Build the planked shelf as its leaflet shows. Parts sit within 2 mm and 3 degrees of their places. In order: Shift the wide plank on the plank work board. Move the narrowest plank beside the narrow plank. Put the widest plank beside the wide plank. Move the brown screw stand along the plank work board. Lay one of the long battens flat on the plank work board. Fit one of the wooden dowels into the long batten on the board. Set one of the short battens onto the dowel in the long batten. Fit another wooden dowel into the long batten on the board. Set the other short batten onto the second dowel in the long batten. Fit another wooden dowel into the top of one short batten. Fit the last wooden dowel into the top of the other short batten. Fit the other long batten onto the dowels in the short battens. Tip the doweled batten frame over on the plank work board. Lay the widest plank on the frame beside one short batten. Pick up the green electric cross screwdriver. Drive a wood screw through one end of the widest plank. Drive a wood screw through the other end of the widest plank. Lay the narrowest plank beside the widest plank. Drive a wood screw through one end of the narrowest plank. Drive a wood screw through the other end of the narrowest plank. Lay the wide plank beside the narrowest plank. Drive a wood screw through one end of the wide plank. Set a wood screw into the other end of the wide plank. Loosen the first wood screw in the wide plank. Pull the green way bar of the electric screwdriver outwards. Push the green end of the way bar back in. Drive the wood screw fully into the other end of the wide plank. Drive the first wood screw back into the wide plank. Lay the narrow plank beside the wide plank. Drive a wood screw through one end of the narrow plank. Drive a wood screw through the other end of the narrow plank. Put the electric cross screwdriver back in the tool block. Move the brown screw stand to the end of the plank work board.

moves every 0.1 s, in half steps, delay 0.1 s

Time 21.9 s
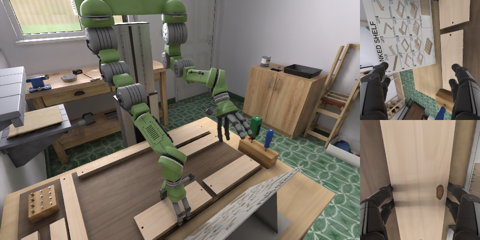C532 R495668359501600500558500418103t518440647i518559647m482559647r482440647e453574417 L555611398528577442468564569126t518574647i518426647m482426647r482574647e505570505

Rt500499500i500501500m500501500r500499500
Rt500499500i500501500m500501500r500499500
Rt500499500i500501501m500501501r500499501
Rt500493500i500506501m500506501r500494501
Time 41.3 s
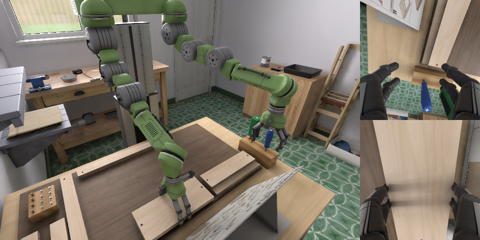C532 R495663359500600501557501418123t518430648i518569647m482569647r482431647e452573418 L596625409500600500427500568088t518552647i518448647m482448647r482552647e546549468

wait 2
R498498504t500528504i500457503m500457503r500542503
Rt500499500i500500501m500500501r500500501
Ri500501500m500501500r500499500
Rt500499500i500501500m500501500r500499500
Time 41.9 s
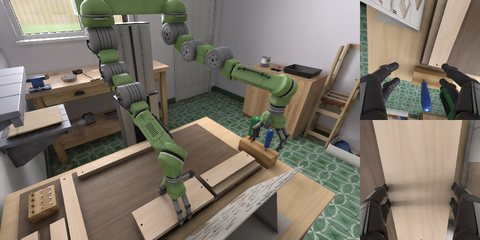C532 R495663359500600501557501418126t518429647i518570647m482570647r482430647e452573418 L596625409500600500427500568088t518552647i518448647m482448647r482552647e546549468

Rt500499501i500501501m500501501r500500501
Rt500499500i500501500m500501500r500499500
Rt500495497i500505497m500505498r500494497
Ri500505497
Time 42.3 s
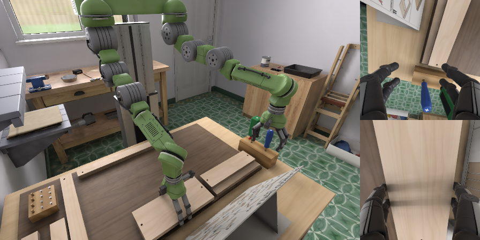C532 R495663359500600501557501418126t518426647i518574647m482574646r482427647e452573418 L596625409500600500427500568088t518552647i518448647m482448647r482552647e546549468

R498498504t500497498i500504498r500496498
Rr500499500
hold
hold
hold
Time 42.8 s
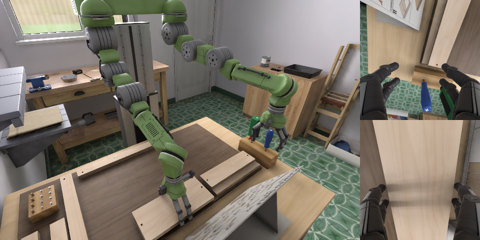C532 R495663359500600501557501418126t518422644i518578644m482578644r482422645e452573418 L596625409500600500427500568088t518552647i518448647m482448647r482552647e546549468

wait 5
R497496506
hold
hold
hold
R497484502t500499499i500501499m500502499r500498499
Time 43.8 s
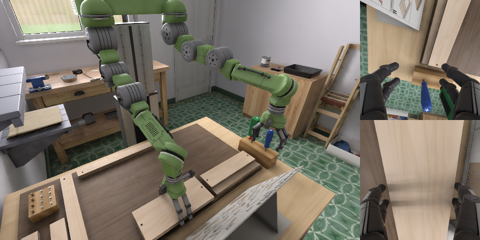C532 R495663360500600501557501418126t518422644i518578644m482578644r482422645e452573418 L596625409500600500427500568088t518552647i518448647m482448647r482552647e546549468

R497472502t500498499i500502499
R498466504
R498472504i500501500e498498504
R498482504
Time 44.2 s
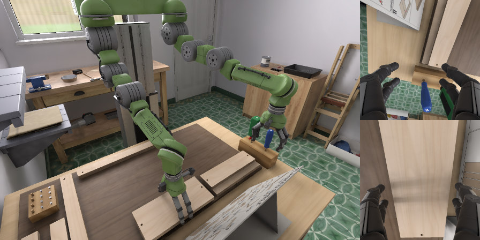C532 R495659360500600501557501418126t518420643i518580643m482579644r482421644e451573419 L596625409500600500427500568088t518552647i518448647m482448647r482552647e546549468

hold
hold
hold
Rt500501500
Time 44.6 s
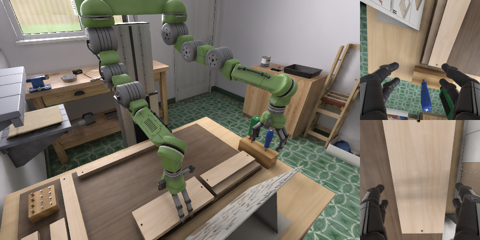C532 R495657360500600501557501418126t518420643i518580643m482579644r482420644e451573420 L596625409500600500427500568088t518552647i518448647m482448647r482552647e546549468

Rt500502501i500498501m500499501r500502501
Rt500504502i500496502m500497502r500504502
Rt500505503i500495503m500495503r500505503
Ri500496502m500495502r500504502
hold
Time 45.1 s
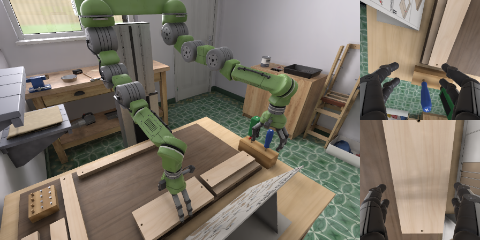C532 R495657360500600501557501418126t518424645i518577645m482577645r482423645e451573420 L596625409500600500427500568088t518552647i518448647m482448647r482552647e546549468

hold
hold
hold
R498476504
R499456503
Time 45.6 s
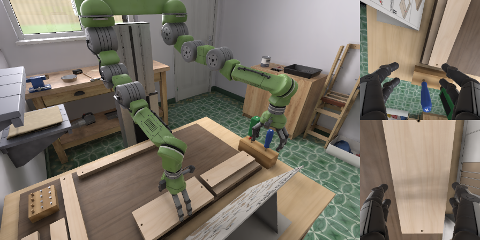C532 R495657360500600501557501418126t518426646i518575646m482574646r482426647e451573420 L596625409500600500427500568088t518552647i518448647m482448647r482552647e546549468

R499446503
R497454502e498490501
R497472502
hold
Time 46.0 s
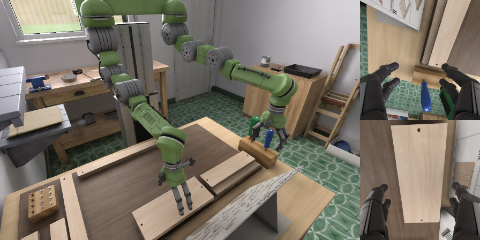C532 R495647360500600501557501418126t518426646i518575646m482574646r482426647e450571421 L596625409500600500427500568088t518552647i518448647m482448647r482552647e546549468

hold
R499498503
hold
B492497500
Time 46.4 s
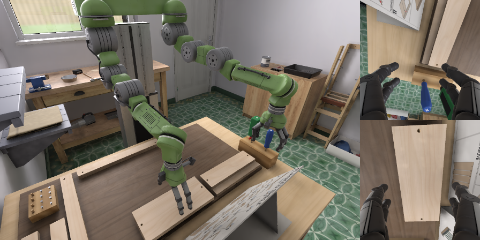C532 R495647360500600501557501418126t518426646i518575646m482574646r482426647e450571421 L596625409500600500427500568088t518552647i518448647m482448647r482552647e546550468

B479493500
B463487500
B452483500
L479484516 B444480501
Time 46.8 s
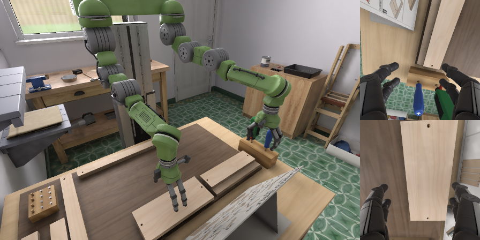C532 R488648365499600501557502418126t518426646i518575646m482574646r482426647e444571426 L589627414500600500427499568088t518552647i518448647m482448647r482552647e540550473

B443480501
L490498510 B447481500
B456484500
B468489500
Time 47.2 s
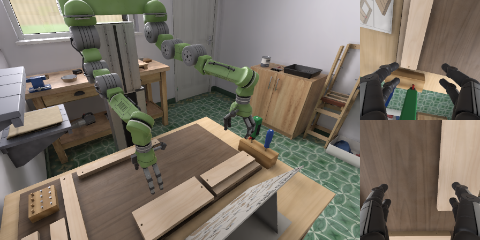C532 R466646381500600501557500418126t518426646i518575646m482574646r482426647e424571440 L567624430501600499427501568088t518552647i518448647m482448647r482552647e520550487

B484494501
L507504496
R504502500 L508504498
hold
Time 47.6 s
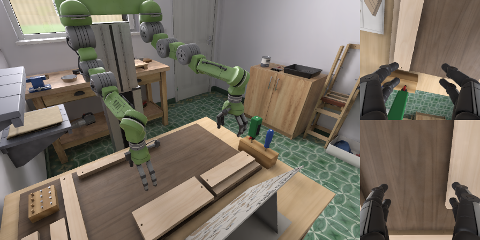C532 R462647383500600501557501418126t518426646i518575646m482574646r482426647e417571444 L562625433501600500427501568088t518552647i518448647m482448647r482552647e512550492

hold
hold
hold
hold
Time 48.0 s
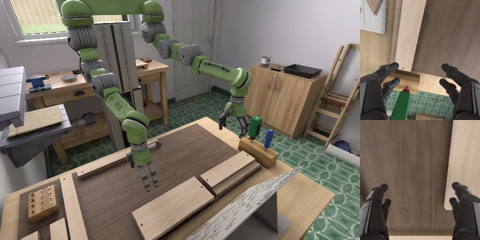C532 R462647383500600501557501418126t518426646i518575646m482574646r482426647e417571445 L563626433500600500427500568088t518552647i518448647m482448647r482552647e513550491

hold
hold
hold
R485500495491504508500
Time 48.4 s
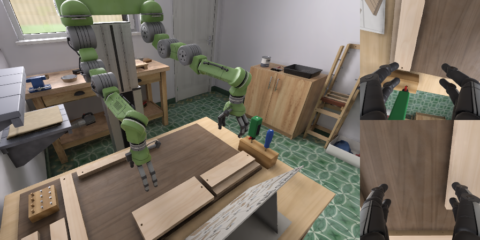C532 R462647383500600501557501418126t518426646i518575646m482574646r482426647e417571445 L563625433500600500427500568088t518552647i518448647m482448647r482552647e513550491

R470500487479506516500
R460502482465510524500
R456504479458514531500
R453506478451516535500
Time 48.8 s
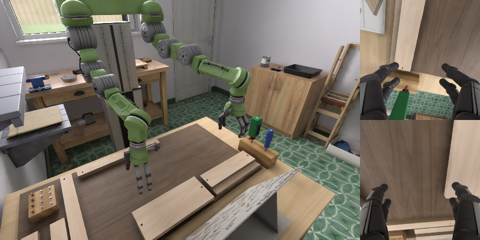C532 R456648379487598485553494415126t518426646i518575646m482574646r482426647e416574448 L563625433500600500427500568088t518552647i518448647m482448647r482552647e513550492

R452508477447516537500
R441510478446514535500
R430512487451512530500
R429528524
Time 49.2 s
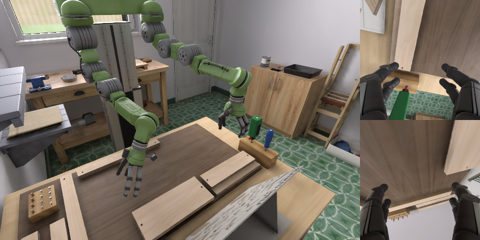C532 R445649374462581456547476415126t518426646i518575646m482574646r482426647e417581456 L563626433500600500427500568088t518552647i518448647m482448647r482552647e513550491

R431538560491504505500
R425528570506502499500
R417504552511500499500
R409474510513498499500
